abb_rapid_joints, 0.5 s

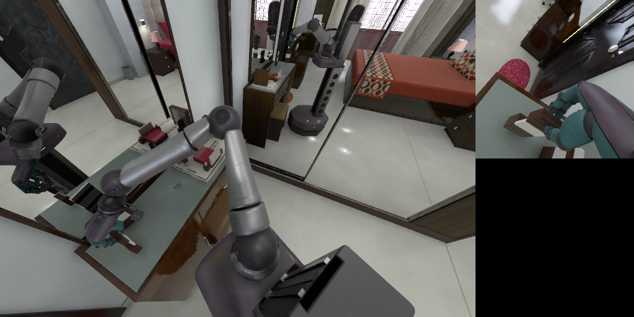R joints 20 57 79 106 -40 38 -48, 391 340 185, 16 6 -99, -34 94 1, 13, tips 15 31 124, 24 59 126, 6 60 125, -10 43 56, -22 42 51. Torso joints 669. Base. Head -38 48. Camera 5 106 775, 53 -41 -75, -61 -79 0
MoveAbsJ [20.3,57.4,79.3,105.5,-40.0,37.7,-47.5], vmax, fine, tool0;
g_MoveTo 13.2;
Set_thumb [14.8,31.4,124.1];
Set_index [23.8,59.0,125.7];
Set_middle [6.2,60.1,125.2];
Set_ring [-10.0,43.4,55.5];
Set_little [-21.8,41.6,50.9];
Set_torso [669.1];
Set_base [0.0,0.0,0.0];
Set_head [-37.6,48.3];

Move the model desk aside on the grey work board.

MoveAbsJ [20.9,62.9,79.8,105.6,-40.6,41.7,-56.0], vmax, fine, tool0;
g_MoveTo 0.0;
Set_thumb [17.6,51.5,117.5];
Set_index [22.0,47.0,121.8];
Set_middle [5.3,51.1,120.9];
Set_ring [-10.2,43.7,55.3];
Set_little [-21.4,41.6,50.8];
Set_base [-0.2,-0.2,0.0];
Set_head [-37.5,48.3];
